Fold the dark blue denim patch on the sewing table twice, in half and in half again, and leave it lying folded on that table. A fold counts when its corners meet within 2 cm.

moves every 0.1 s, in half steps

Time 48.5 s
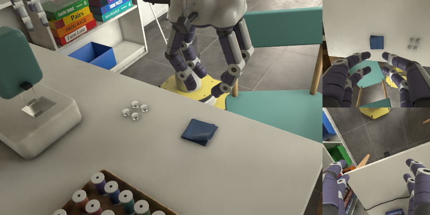C539 R350593538500600500554500416202t529383735i529616735m471616735r471384735e310528648 L516593393499600500414499551038t529532735i529468735m471469734r471532735e595527479

hold
hold
hold
hold
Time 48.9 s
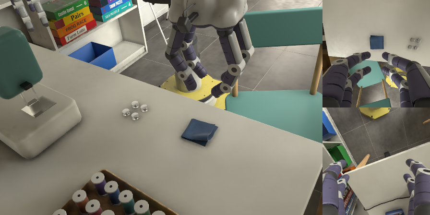C539 R350593538500600500554500416202t529383735i529616735m471616735r471384735e310528648 L516593393500600500414499551038t529532735i529468735m471469734r471532735e595527479

hold
hold
hold
hold
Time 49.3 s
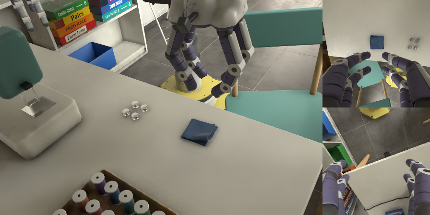C539 R350593538500600500554500416202t529383735i529616735m471616735r471384735e310528648 L516594393500600500414500551038t529532735i529468735m471469734r471532735e595527479

hold
hold
hold
hold
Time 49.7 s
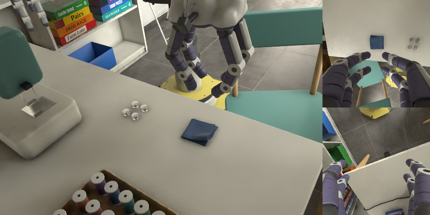C539 R350593538500600500554500416202t529383735i529616735m471616735r471384735e310528648 L516594393500600500414500551038t529532735i529468735m471469734r471532735e595527479

done
